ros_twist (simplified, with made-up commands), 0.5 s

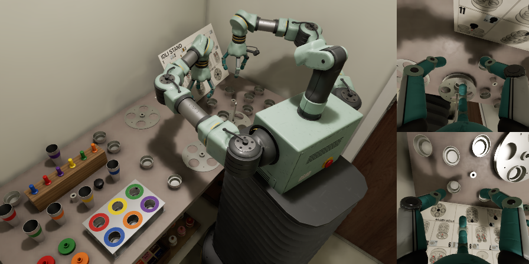R 571 -192 182, -3 0 -100, -1 100 0, 74, tips 0 -45 146, 39 23 147, -39 22 147. L 558 15 134, 0 0 -100, 90 -43 0, 73, tips 0 45 147, 38 -22 146, -38 -22 147. Base. Camera -311 625 969, 57 -40 -72, -54 -84 4

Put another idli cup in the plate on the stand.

right_twist: {linear: {x: 0.081, y: -0.078, z: 0.044}, angular: {x: 0.02, y: -0.04, z: 0.00}}
right_gripper: {position: 0.074}
right_thumb: {thumb_x: 0.000, thumb_y: 0.000, thumb_z: 0.000}
right_index: {index_x: 0.000, index_y: 0.000, index_z: 0.000}
right_middle: {middle_x: 0.000, middle_y: 0.000, middle_z: 0.000}
left_twist: {linear: {x: 0.023, y: -0.120, z: -0.064}, angular: {x: -0.01, y: 0.00, z: 0.02}}
left_gripper: {position: 0.074}
left_thumb: {thumb_x: 0.000, thumb_y: 0.000, thumb_z: 0.000}
left_index: {index_x: 0.000, index_y: 0.000, index_z: 0.000}
left_middle: {middle_x: 0.000, middle_y: 0.000, middle_z: 0.000}
cmd_vel: {linear: {x: 0.000, y: 0.000}, angular: {z: 0.000}}
